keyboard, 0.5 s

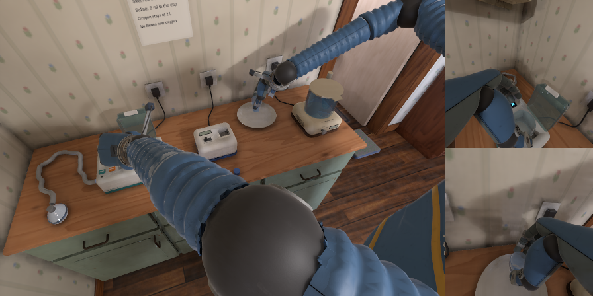R 148 720 897, -29 95 8, 26 0 97, 48, tips 26 37 198, 42 111 200, 11 110 200, -19 69 90. L -352 612 531, 1 77 63, 100 -1 0, 107, tips 26 -8 198, 42 -141 200, 11 -141 199, -18 -65 106. Camera 1590, -3 77 63, 100 4 0

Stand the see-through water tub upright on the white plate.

R> z21 thumb 0 -9 0 index 0 9 0 middle 0 10 0 ring 1 -4 14 L> f42 w12
